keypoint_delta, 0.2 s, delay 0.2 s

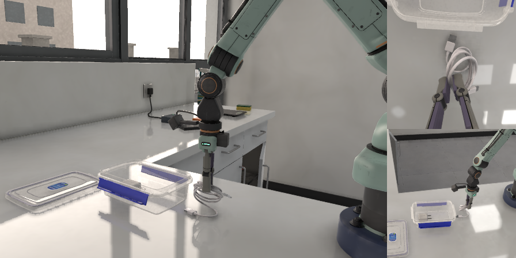R 37 247 632, 0 100 0, 29 0 96, 6. Camera 326, 1 21 98, 100 -3 0

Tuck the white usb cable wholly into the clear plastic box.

R480434510499500506499500494
